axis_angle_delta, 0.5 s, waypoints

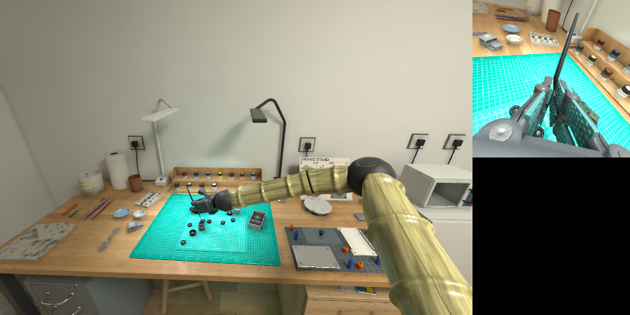R 905 56 89, 64 57 -51, 67 -74 1, 7. Base. Camera 142 -16 646, 91 -15 -38, -16 -99 0

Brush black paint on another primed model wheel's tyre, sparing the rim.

position: -0.1 0.1 0.0; gripper: 0.0
base: 0.0 0.0 0.0
